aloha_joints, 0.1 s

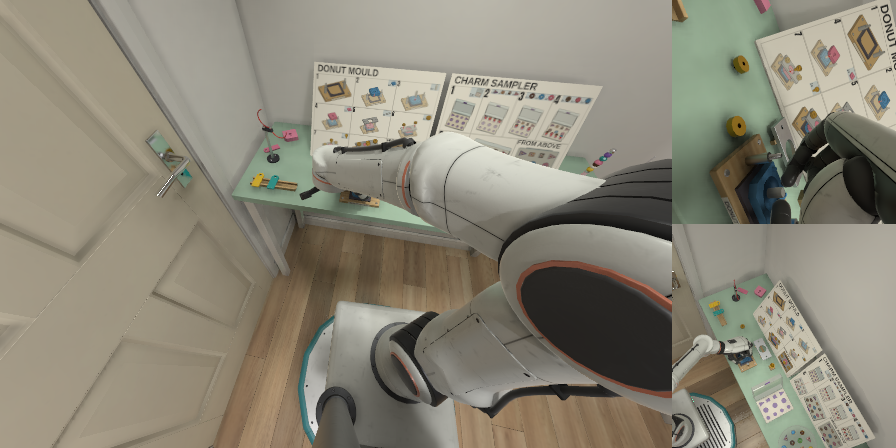R joints -36 -4 130 -80 51 48, 528 139 36, 16 -49 -86, 98 21 6, 9, tips 24 45 154, 25 85 157, 9 64 91, -14 60 81, -31 58 73. Torso joints 330. Base. Camera 11 166 584, 55 7 -83, 13 -99 0
[-0.627, -0.062, 2.268, -1.398, 0.884, 0.843, 0.06, 0.024, 0.045, 0.154, 0.025, 0.085, 0.157, 0.009, 0.064, 0.091, -0.014, 0.060, 0.081, -0.031, 0.058, 0.073, 0.330, 0.000, 0.000, 0.000]

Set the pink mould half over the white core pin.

[-0.628, -0.082, 2.248, -1.367, 0.904, 0.787, 0.09, 0.024, 0.043, 0.155, 0.025, 0.089, 0.156, 0.009, 0.063, 0.099, -0.014, 0.058, 0.088, -0.030, 0.056, 0.079, 0.330, 0.000, 0.000, 0.000]
